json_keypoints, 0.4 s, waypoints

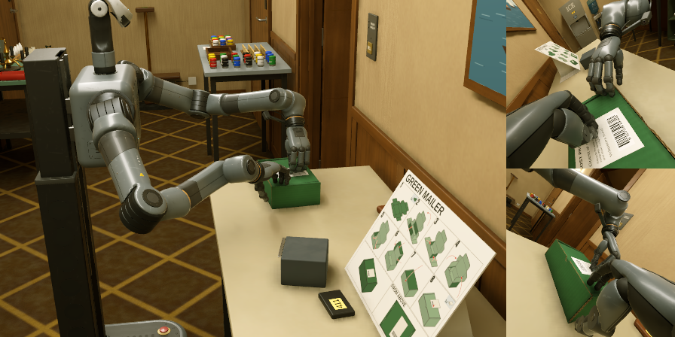R 518 -75 871, 30 32 -90, 60 66 44, 60, tips 17 9 123, 27 85 124, 6 86 124, -16 85 121. L 605 26 892, -9 -2 -100, -14 99 -1, 0, tips 17 -44 123, 24 -54 124, 6 -49 123, -13 -51 120. Base. Camera 242 -1781 1605, 12 93 -36, 99 -14 -2
{"right": {"points": [481.7, -114.0, 978.7, 494.1, -102.0, 853.4, 542.5, -49.0, 888.9], "thumb": [16.7, 8.9, 123.4], "index": [27.0, 84.9, 124.4], "middle": [5.6, 86.1, 123.7], "ring": [-16.0, 85.4, 120.5]}, "left": {"points": [615.2, 28.0, 1011.6, 603.1, 35.6, 892.0, 605.9, 15.8, 892.2], "thumb": [17.2, -44.1, 123.0], "index": [24.1, -54.3, 124.3], "middle": [5.6, -48.6, 122.8], "ring": [-12.9, -50.6, 120.4]}, "base": [0.0, 0.0, 0.000]}

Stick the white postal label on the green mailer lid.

{"right": {"points": [485.0, -111.7, 972.1, 494.3, -100.9, 846.5, 543.3, -48.0, 879.8], "thumb": [16.8, 8.7, 123.4], "index": [27.4, 85.0, 124.4], "middle": [5.6, 84.2, 124.7], "ring": [-16.0, 85.4, 121.6]}, "left": {"points": [571.4, 35.5, 1004.6, 558.2, 43.1, 885.2, 561.0, 23.0, 885.3], "thumb": [18.1, -52.2, 120.0], "index": [24.1, -49.3, 122.3], "middle": [5.6, -49.0, 123.5], "ring": [-13.3, -51.3, 120.8]}, "base": [0.0, 0.0, -0.001]}
